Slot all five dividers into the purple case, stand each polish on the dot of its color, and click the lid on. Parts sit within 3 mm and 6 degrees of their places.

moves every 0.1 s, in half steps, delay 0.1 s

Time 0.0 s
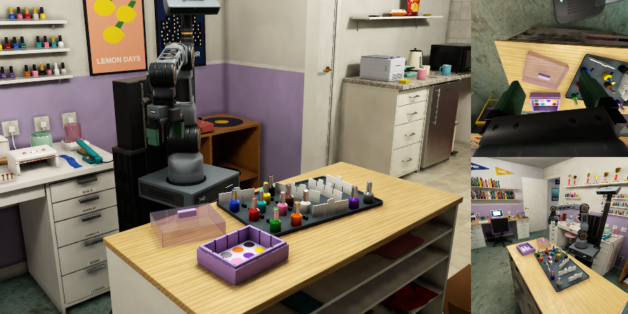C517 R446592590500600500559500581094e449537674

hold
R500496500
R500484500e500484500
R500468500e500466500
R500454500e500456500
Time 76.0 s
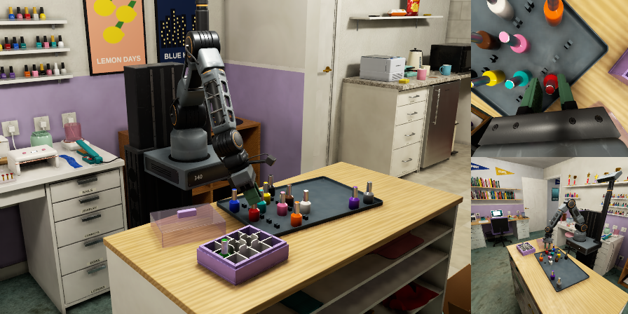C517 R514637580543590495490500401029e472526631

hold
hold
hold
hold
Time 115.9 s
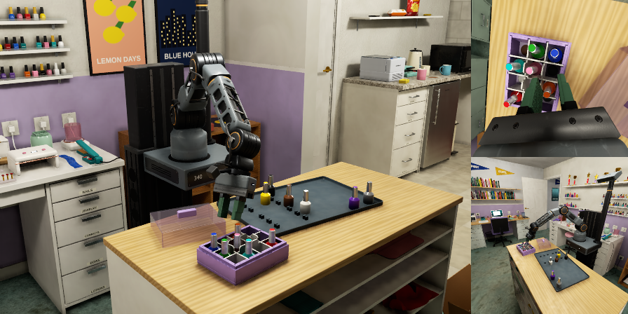C517 R495627528480589460411501546029e478541616

R585500599495500504500
R584502597495500504500
R587502597497500502500
R587502597497500502500
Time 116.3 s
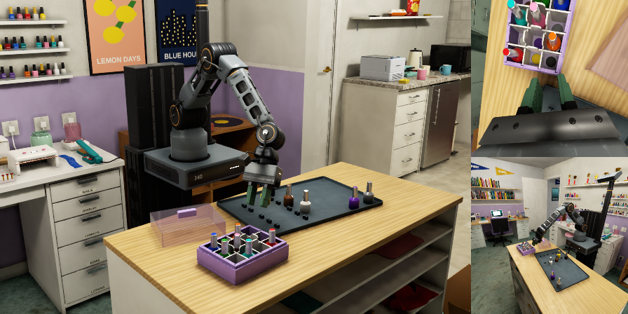C517 R514627549478587455411500545029e486534627

R587502597495500504500
R587500597495498504500
R587502597495498504500
R585502594495500504500
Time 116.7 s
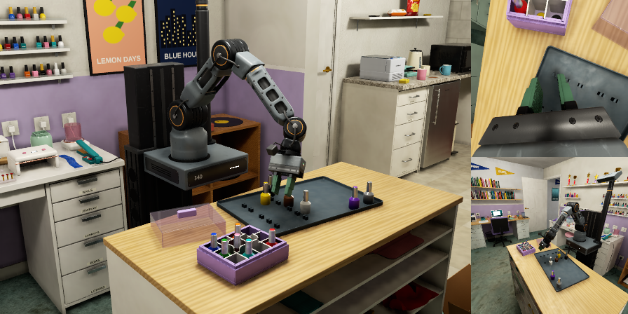C517 R533627570476584452411500545029e495532638

R579502586497500502500
R566500573497500502500
R543500548
R522500523
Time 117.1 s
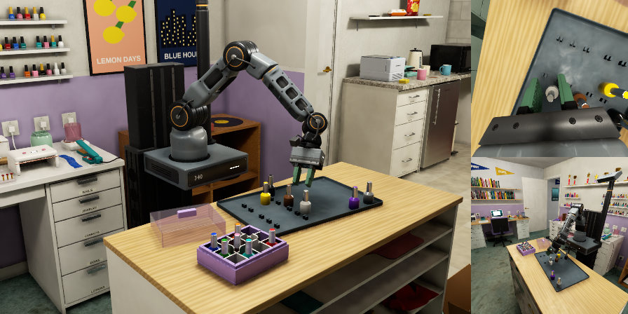C517 R550627589474582449410500545029e504535646

R506502508
hold
R500500500
hold
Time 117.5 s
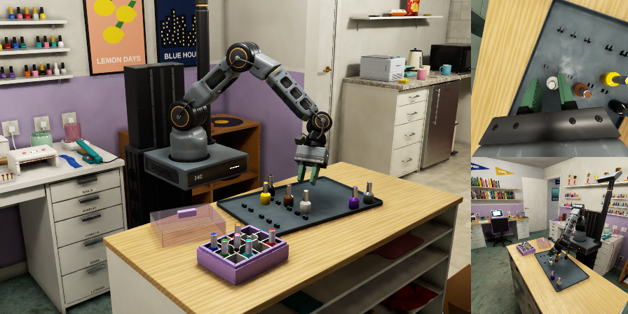C517 R553627592474582449411500545029e506536648

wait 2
R499508498
R499516498
R499530498
R500540500
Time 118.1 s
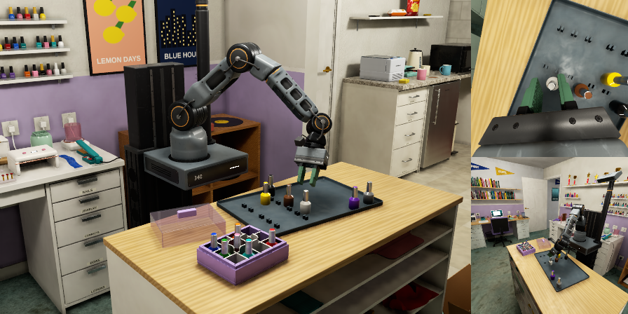C517 R553629592474582449411500545029e506536647

R500534500
R500522500
R500510500
hold
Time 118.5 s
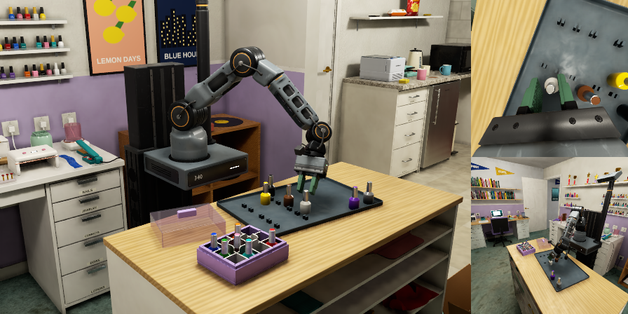C517 R553636592474582449411499545029e509540646

hold
R500500500500500500471
hold
hold
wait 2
